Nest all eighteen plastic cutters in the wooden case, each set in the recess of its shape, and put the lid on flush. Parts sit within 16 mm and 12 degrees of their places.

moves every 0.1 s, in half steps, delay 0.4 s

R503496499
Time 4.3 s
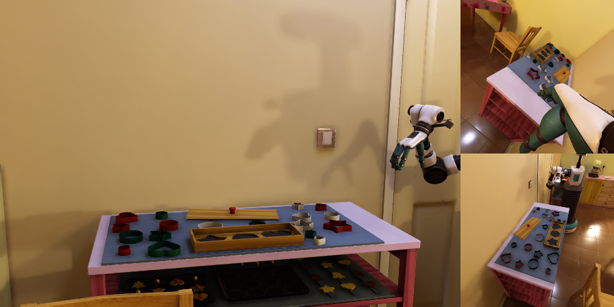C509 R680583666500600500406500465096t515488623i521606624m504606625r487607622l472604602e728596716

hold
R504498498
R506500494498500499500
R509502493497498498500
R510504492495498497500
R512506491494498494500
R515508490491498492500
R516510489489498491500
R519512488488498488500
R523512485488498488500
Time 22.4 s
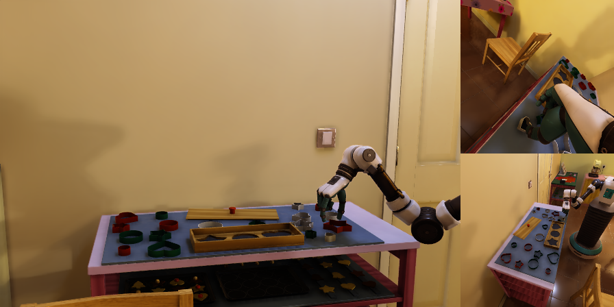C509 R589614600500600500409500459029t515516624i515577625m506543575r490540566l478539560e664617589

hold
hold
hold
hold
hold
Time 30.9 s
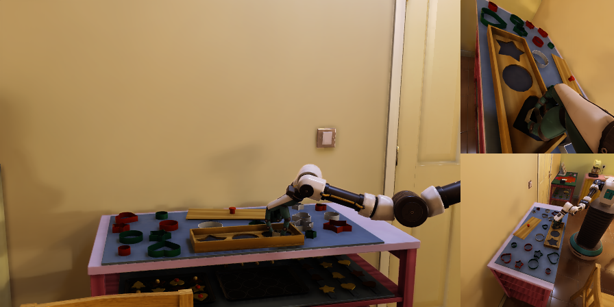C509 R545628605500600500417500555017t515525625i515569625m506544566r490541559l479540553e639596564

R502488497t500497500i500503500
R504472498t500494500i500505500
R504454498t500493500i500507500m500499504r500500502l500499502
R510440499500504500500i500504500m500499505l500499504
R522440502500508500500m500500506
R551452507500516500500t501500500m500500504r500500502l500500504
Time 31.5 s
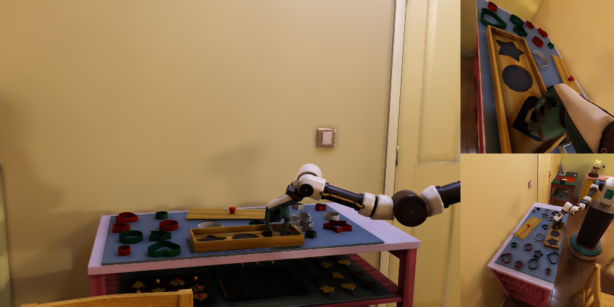C509 R545627606500600500417500555020t514523625i515571626m506544566r490541559l479540553e639596564

R581468513500526500500l500500502
R599484517498532499500r500500502
R605494518498532499500m500500501r500500502l501500501
R599510517501532498500
R586524516501528498500r500500502
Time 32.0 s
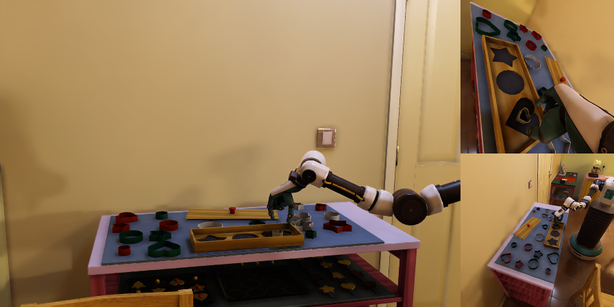C509 R549616606500600500420500560029t515517625i515577626m506544573r490541562l478539558e639596564

R558538509499520497500
R527540505r500499501
R508528498r500499501
hold
hold
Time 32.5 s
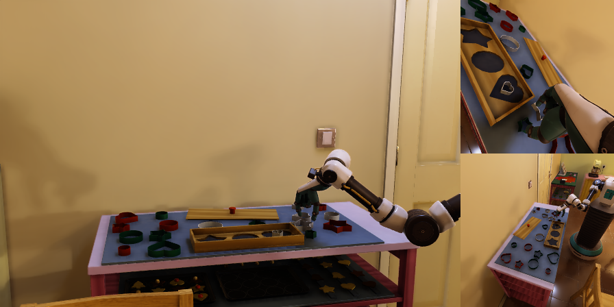C509 R572616611499600500438500578028t515517625i515577626m506543574r490541564l479539559e648612563

hold
R501504498502500501500
R500512500
R501524498
R501526498
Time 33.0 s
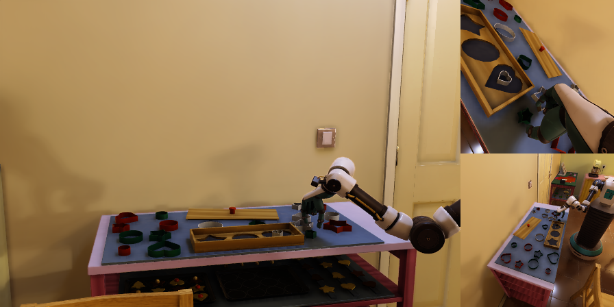C509 R576622612500600499441501581028t515517625i515577626m506543574r491540566l479539560e652616563

R501526498
R501520498
R501510498
hold
hold
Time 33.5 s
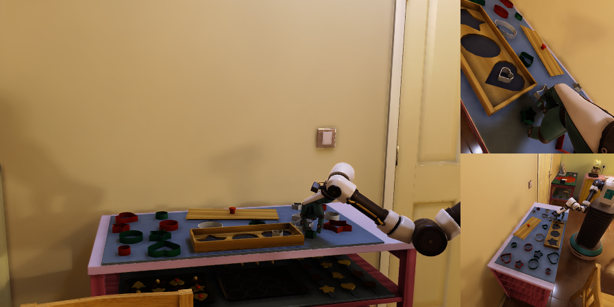C509 R576627612500600500441500581028t515517625i515577626m506543574r491540566l479539560e653618563

Rt500507500i500494500
Rt500513500i500488500
Rt500512500i500487500
Rt500503500i500495500
Rt500506498i501494498m500500498r500500499l500500499
Rt500506498i501494498m500500497r500500497l500500497
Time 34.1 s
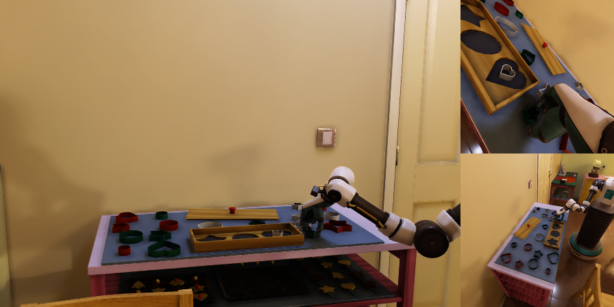C509 R576630612500600500441500581026t515519625i515575626m506543574r491540566l479539560e655619563

R502494497m500500497
R502478497m500500497r500500497l500500497
R501460498m500500497r500500497
R501444498m500500497l500501498
R500442496501498498500m500500497r499501498
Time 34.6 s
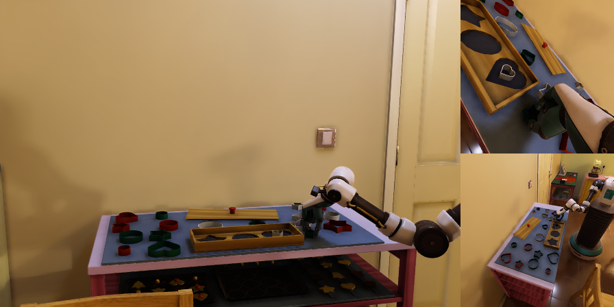C509 R576630612500600500441500581010t515529624i515565625m506544573r491540565l479539558e655619563

R502446489501480498500
R501456482501460498500
R504470474500448500500
R502480469500448500500
R503492476500464500500
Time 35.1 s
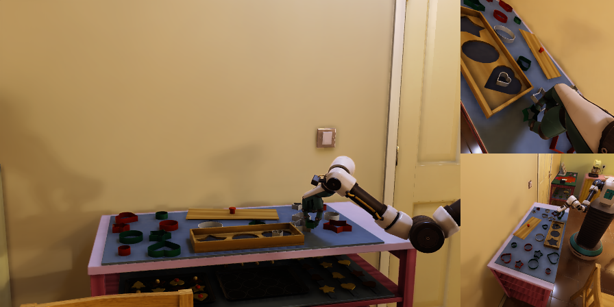C509 R576621612500600500441500580010t515529624i515565625m507544568r490540560l478540555e651615563

hold
hold
hold
B501501500
B505503498
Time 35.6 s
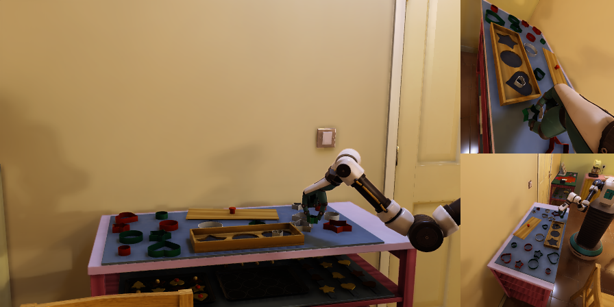C509 R576615606501600501415500553010t515529624i515565625m507544567r490541560l478540555e652615565

B510507496
B516511494
B521515493
B526518491
R499496497 B531521489
B536523487
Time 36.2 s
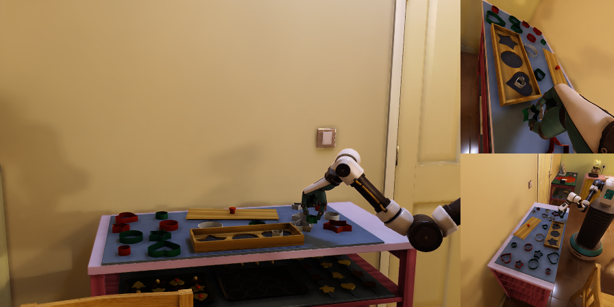C509 R575615606500600500416500554010t515529624i515565625m507544567r490541560l478540555e650615565

B539526485
B542528484
B545530484
Rt501505499r500501499l500500499 B548532483
B549533482
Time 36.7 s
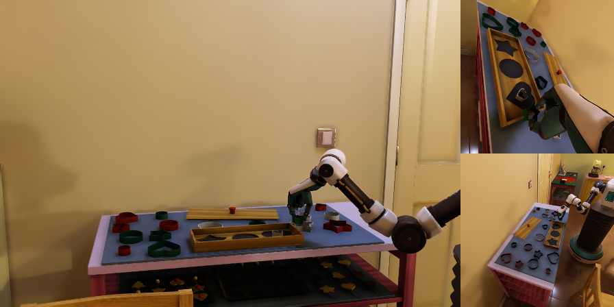C509 R562615605500600501418500557010t515529624i515565625m507544567r490541560l478540555e635615561

B551534482
B551534482
B550533482
B550533482
B548532482
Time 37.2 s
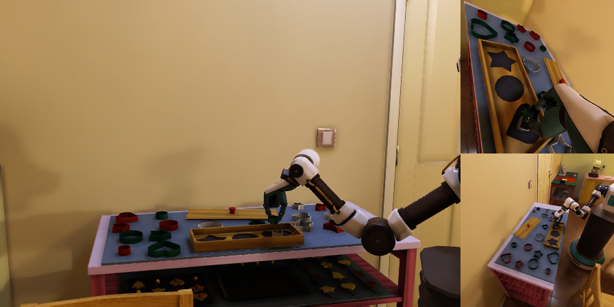C509 R540615605501600500421500562010t515529624i515565625m507544567r490542559l478540554e612615557

B546531483
B543529484
B540526486
B536524487
B532521489
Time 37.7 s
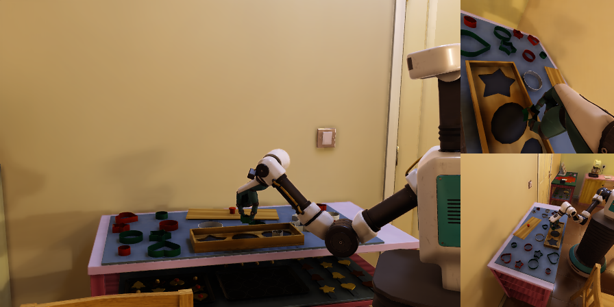C509 R519615607501600500425500566010t516529624i515565625m507544567r490542559l478540554e585615554

B528519490
B523515492
B517512493
B512508495
B506505498
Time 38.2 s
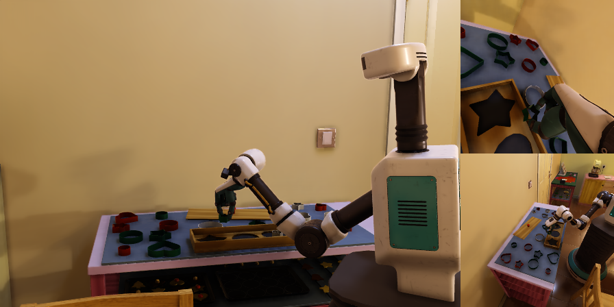C509 R501615609501600500429500570010t516529624i515565625m507544567r490542559l478540554e565615553

hold
hold
hold
hold
hold
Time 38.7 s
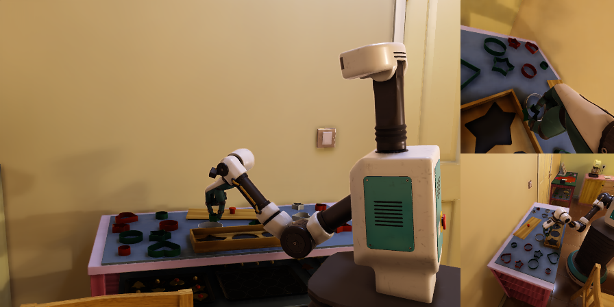C509 R492615610501600500430500572010t516529624i515565625m507544567r490542559l478540554e556615553

R498496480500488500500
R497496459500476500500
R495502437500462500500
R493512429500456500500
R494528439500460500500
